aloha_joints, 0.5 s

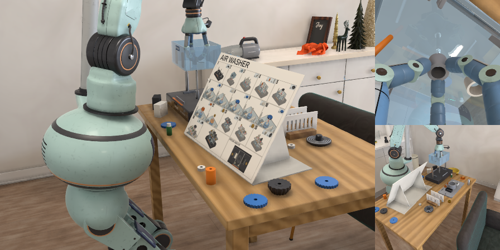R joints -41 10 111 -7 53 134, 315 269 218, 0 -1 -100, 2 -100 1, 19, tips 0 -17 145, 16 10 146, -15 9 146. Torso joints 259. Base. Camera -190 -1205 496, 28 90 -34, 95 -31 -4
[-0.707, 0.170, 1.946, -0.129, 0.919, 2.333, 0.14, 0.000, -0.017, 0.145, 0.016, 0.010, 0.146, -0.015, 0.009, 0.146, 0.259, 0.000, 0.000, 0.000]

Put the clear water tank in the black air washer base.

[-0.708, 0.257, 2.001, -0.179, 0.776, 2.360, 0.03, 0.000, 0.003, 0.134, -0.013, -0.007, 0.125, 0.013, -0.004, 0.127, 0.259, 0.000, 0.000, 0.000]
